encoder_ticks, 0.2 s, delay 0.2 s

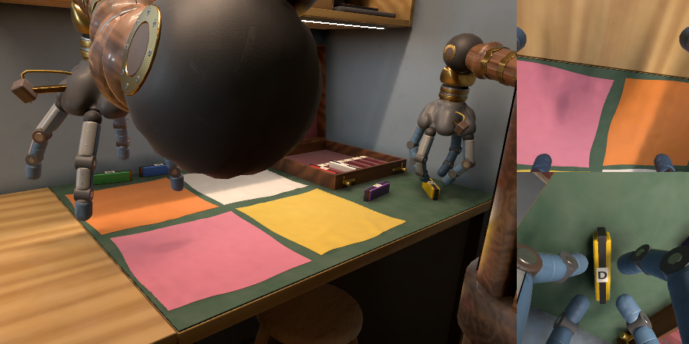R joints -15 -18 27 118 8 -95 -17, 425 -363 55, 11 -2 -99, 98 14 11, 51, tips 0 -35 178, 34 0 178, 0 35 178, -36 0 178. L joints -46 -23 54 125 18 -102 -113, 438 386 128, 14 2 -99, 40 91 8, 195, tips 0 110 179, 110 0 179, 0 -110 179, -110 0 179. Torso joints 550. Base. Camera -223 471 324, 85 -46 -28, -47 -88 3
1878,1843,2355,3393,2140,965,1852,51,0,-35,178,34,0,178,0,35,178,-36,0,178,1528,1781,2657,3472,2256,891,763,195,0,110,179,110,0,179,0,-110,179,-110,0,179,550,0,0,2048

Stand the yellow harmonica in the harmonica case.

1872,1838,2353,3365,2141,999,1855,52,0,-36,179,36,0,178,0,36,179,-35,0,179,1528,1781,2657,3472,2256,891,763,195,0,110,179,110,0,179,0,-110,179,-110,0,179,550,0,0,2048
